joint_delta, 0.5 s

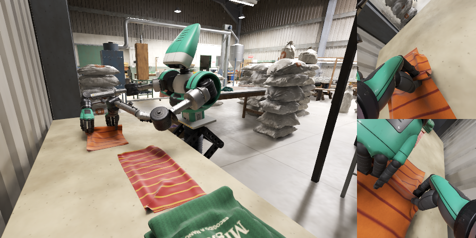R joints 84 35 -78 55 -65 73 102, 617 -177 876, 6 2 -100, 1 100 2, 0, tips 15 35 124, 21 48 125, 5 49 126, -13 47 122, -28 49 109. L joints 70 4 -66 75 75 -68 -30, 472 -172 874, 0 -2 -100, 0 100 -2, 0, tips 15 -32 124, 21 -46 124, 5 -47 125, -12 -48 122, -28 -86 110. Torso joints 229. Base. Camera 648 975 1268, -47 -83 -29, -87 49 1

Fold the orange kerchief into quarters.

R529511505520501524529500t505540479i497479489m500487493l500500500 L534502508516519475526500t505462481i498520489m500511494r500500500l500500500 B500500500
